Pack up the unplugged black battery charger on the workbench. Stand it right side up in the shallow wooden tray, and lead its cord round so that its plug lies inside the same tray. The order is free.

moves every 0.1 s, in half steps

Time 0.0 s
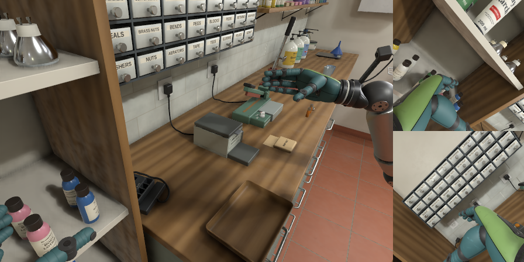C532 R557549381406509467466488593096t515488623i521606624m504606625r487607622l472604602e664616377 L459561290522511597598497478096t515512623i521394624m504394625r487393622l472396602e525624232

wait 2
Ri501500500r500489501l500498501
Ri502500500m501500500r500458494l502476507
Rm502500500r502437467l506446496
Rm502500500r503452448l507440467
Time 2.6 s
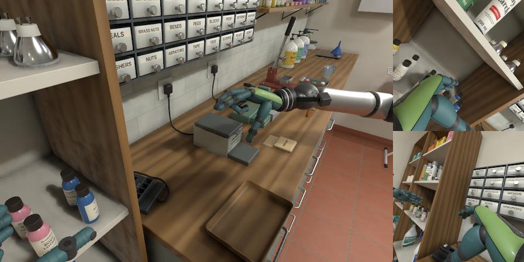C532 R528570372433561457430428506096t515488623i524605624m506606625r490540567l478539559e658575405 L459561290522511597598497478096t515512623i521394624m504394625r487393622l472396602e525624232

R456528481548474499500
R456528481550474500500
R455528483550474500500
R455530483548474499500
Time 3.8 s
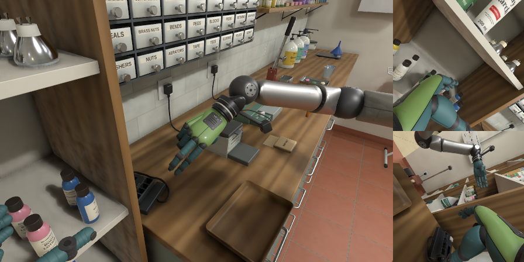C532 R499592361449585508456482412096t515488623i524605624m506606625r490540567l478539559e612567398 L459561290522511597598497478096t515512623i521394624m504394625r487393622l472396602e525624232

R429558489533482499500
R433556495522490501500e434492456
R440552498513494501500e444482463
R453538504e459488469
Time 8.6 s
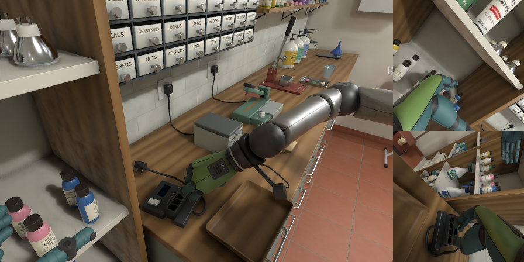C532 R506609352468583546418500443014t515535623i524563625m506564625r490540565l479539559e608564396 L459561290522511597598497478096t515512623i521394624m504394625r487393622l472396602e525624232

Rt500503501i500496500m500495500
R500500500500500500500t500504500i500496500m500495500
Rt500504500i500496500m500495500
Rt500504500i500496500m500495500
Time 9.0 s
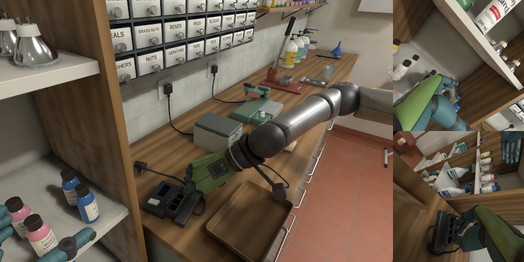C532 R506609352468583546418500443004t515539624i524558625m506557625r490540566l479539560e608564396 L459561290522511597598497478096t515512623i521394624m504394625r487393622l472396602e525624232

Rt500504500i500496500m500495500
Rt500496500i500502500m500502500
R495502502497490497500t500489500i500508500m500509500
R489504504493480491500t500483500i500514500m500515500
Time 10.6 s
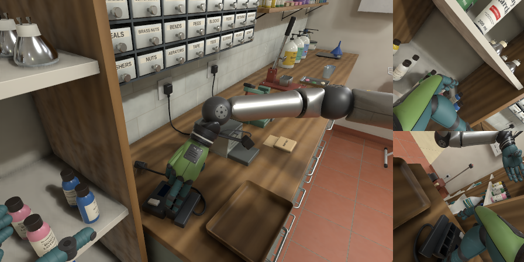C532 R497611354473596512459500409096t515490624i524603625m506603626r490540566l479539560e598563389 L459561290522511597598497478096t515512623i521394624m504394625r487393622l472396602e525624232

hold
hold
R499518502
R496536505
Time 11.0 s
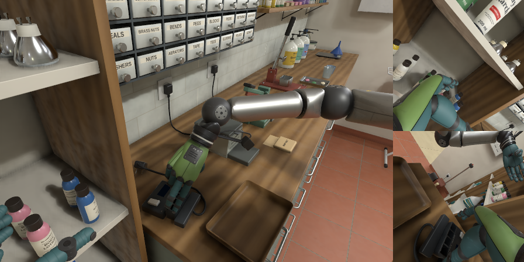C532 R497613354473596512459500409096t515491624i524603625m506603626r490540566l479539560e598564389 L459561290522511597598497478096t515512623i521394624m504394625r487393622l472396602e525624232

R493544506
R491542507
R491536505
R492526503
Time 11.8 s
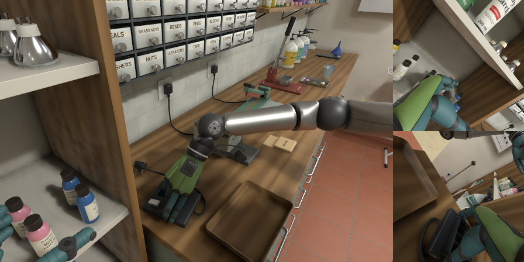C532 R495623356474596512459500409096t515490624i524604625m506603626r490540566l479539560e597570386 L459561290522511597598497478096t515512623i521394624m504394625r487393622l472396602e525624232

hold
Ri500495500m500496500
hold
Ri500495500m500496500
Ri500495500m500496500
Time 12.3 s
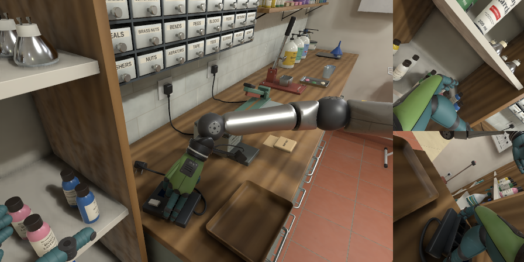C532 R495623356474596512459500409093t515490624i523598625m506599626r490540566l479539560e597570386 L459561290522511597598497478096t515512623i521394624m504394625r487393622l472396602e525624232

Ri500494500m500496500
Ri500498500m500495500
Ri500501500m500495500
Rm500495500
Rt500513503i500493501
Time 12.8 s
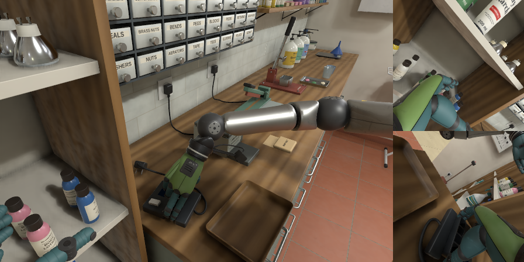C532 R495623356474596512459500409090t515490624i523596625m506594625r490540566l479539560e597570386 L459561290522511597598497478096t515512623i521394624m504394625r487393622l472396602e525624232

Rt501535504i500482501m500486499r500500498l500501498
Rt502555498i499473499m499475496r500500497l501500497
Rt502559495i498470498m499472495r500500497l501500497
R503490499i498469498m499471495r500500497l501500497
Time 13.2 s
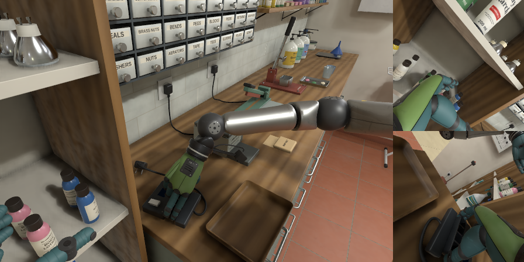C532 R495623356473596512459500409082t516498625i523595625m506595625r490540563l479539557e597570386 L459561290522511597598497478096t515512623i521394624m504394625r487393622l472396602e525624232

R505472498t502554495i498468498r500500497e506478511
R513458495500508500500i499467498m500470494r500500497l500500498
R526452490500520500500t501553495r500501497l500500498
R539460484502532501500
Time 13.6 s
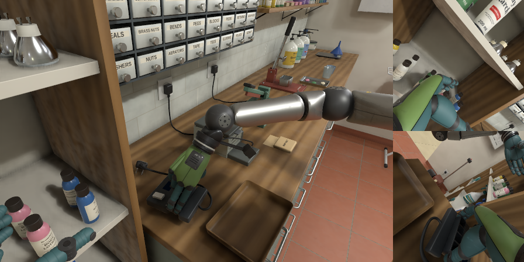C532 R499615354475596515450500414082t515498625i524595625m507595625r490540559l479539554e600565390 L459561290522511597598497478096t515512623i521394624m504394625r487393622l472396602e525624232

R548474479502542501500r500501498l500501498
R554486475500550500500
R556490476498554499500
R555490478498554499500r500501499l500501499
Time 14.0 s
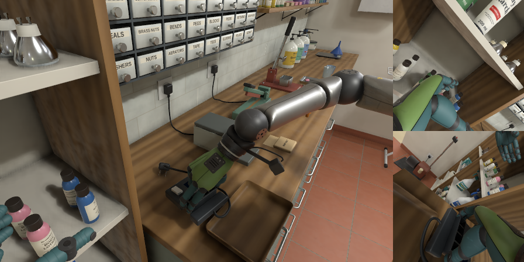C532 R511612350482596523422501437082t515498625i524595625m508595625r490541557l479540552e608555398 L459561290522511597598497478096t515512623i521394624m504394625r487393622l472396602e525624232

R554492480500556500500
R549494486500556500500e508498506
R550498489500556500500t503553495r499501499l500501499e502506501
R548500495500556500500e497512497
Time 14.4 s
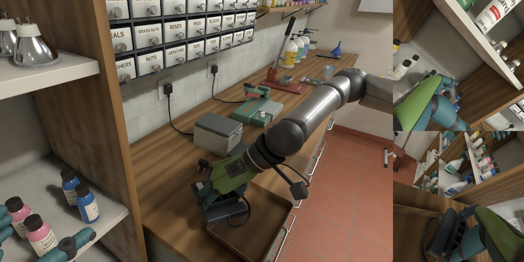C532 R523611347493596528404500474082t515498625i524595625m508595625r490542556l478542551e611555399 L459561290522511597598497478096t515512623i521394624m504394625r487393622l472396602e525624232

R547502496500556500500e492514494
R547502496502556501500e487514490
R547504496502554501500e481514488
R546504498500552500500e480516487
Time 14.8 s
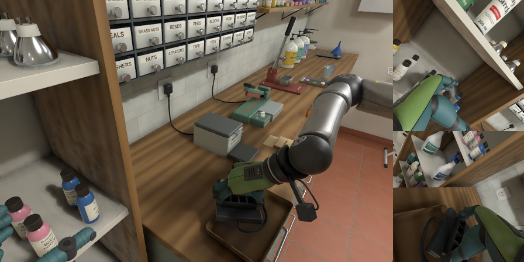C532 R534612346503596529401499514082t515498625i524595625m508595625r490543556l478542551e609558398 L459561290522511597598497478096t515512623i521394624m504394625r487393622l472396602e525624232

R542504498501548498500e478516484
R538504497501544498500e478514484
R531502498501536498500
R524502499501528498500
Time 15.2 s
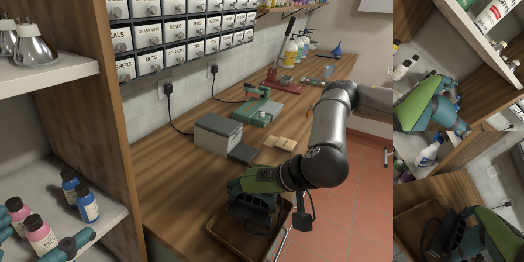C532 R542613346512596526410499543082t515498625i524595625m508595625r490543556l478542551e606562395 L459561290522511597598497478096t515512623i521394624m504394625r487393622l472396602e525624232

R518502499501522498500
R512500498501514498500
hold
hold
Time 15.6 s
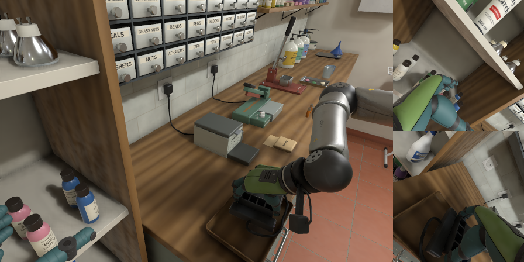C532 R544613346514596525414500551082t515498625i524595625m508595625r490543556l478542551e604563394 L459561290522511597598497478096t515512623i521394624m504394625r487393622l472396602e525624232

R500498500501500498500t503552496i497467498
hold
hold
hold
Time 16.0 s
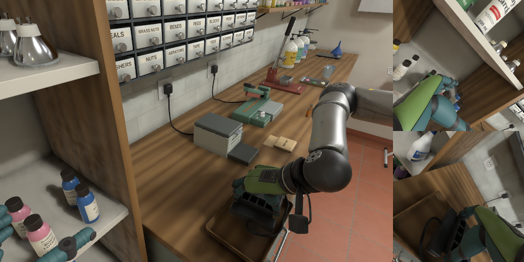C532 R544613346515596525414500551082t516497625i524595625m507595626r490543556l478542551e604563394 L459561290522511597598497478096t515512623i521394624m504394625r487393622l472396602e525624232

R500512500500502500500
R502524501
R501530503500504500500
R503528503
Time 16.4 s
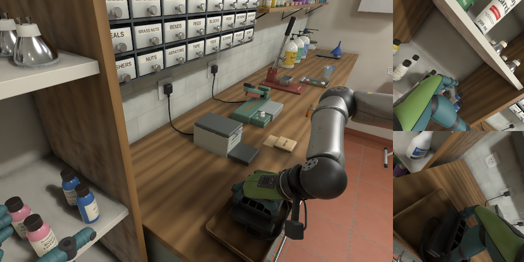C532 R544619346515596525415500553082t516497625i524595625m507595626r490543556l478542551e605566393 L459561290522511597598497478096t515512623i521394624m504394625r487393622l472396602e525624232

R501524503500502500500
R501520503500502500500
R500512500
Rt502556493i498469498m499471495
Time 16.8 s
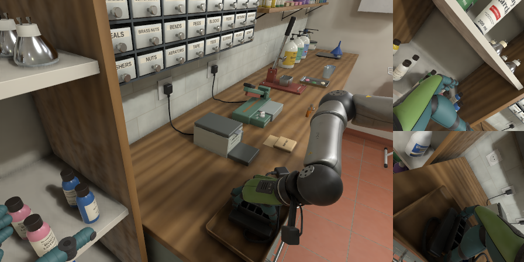C532 R544622347515596525415500553082t516498625i523595625m507595625r490543556l478542551e605569393 L459561290522511597598497478096t515512623i521394624m504394625r487393622l472396602e525624232

hold
hold
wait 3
R500500500t502551495i499472499m499474496l500500501
Rt500529501i499485502m499486499r500500502l501498502
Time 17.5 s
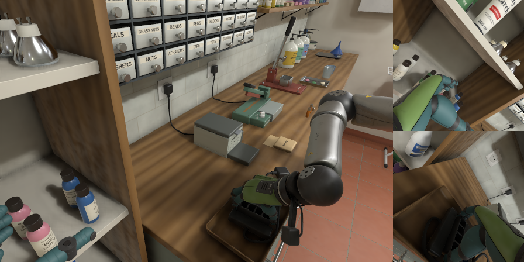C532 R544622347515596525415500553082t516498625i524595625m507595625r490543556l478542551e605569393 L459561290522511597598497478096t515512623i521394624m504394625r487393622l472396602e525624232

Rt499504501i500500501m499500500r500498505l501497507
Rt499495499i500505500m500505500r500498509l501498507
Rt499495499i500504500m500505500
Rt499496499i500503500m500504500
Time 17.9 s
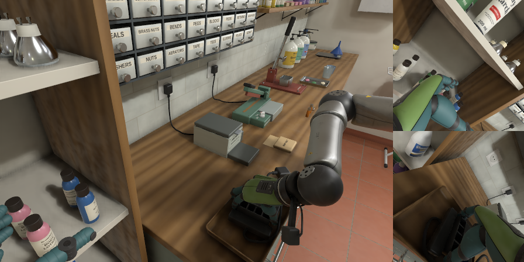C532 R544622347515596525415500553092t515494625i523601625m506600626r490540564l478539558e605569393 L459561290522511597598497478096t515512623i521394624m504394625r487393622l472396602e525624232

R499490497m500502500l500500501e494488499
R497470492m500500499
R495448491500502500500t500501500i500499500m500499500
R496432494502508501500t500509502i500495501m500496500r500500499l501500499e478448495
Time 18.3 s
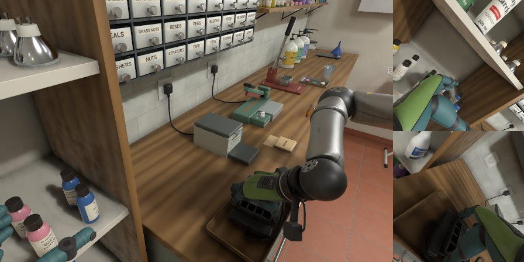C532 R544616346516596525416500554093t515493625i523602625m506601625r490540565l478539559e603565393 L459561290522511597598497478096t515512623i521394624m504394625r487393622l472396602e525624232

R510442511504520502500t500499500i500499500m500500501r500500501l501500500e482424501
R531468539507534503500m500501500e501426509
R547490564509544504500t500496499l500500501e515432515
R550498571511548505500e520430515
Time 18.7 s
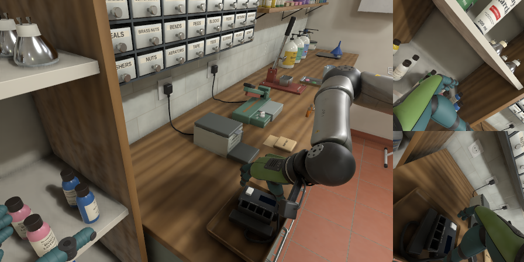C532 R550608353519595525430495571092t515493625i523600625m506601625r490540566l479539559e603550394 L459561290522511597598497478096t515512623i521394624m504394625r487393622l472396602e525624232

R550500571511550505500e519426511
R552502572511550505500e519424506
R551502568509546504500e519430502
R549502564509544504500e520440500
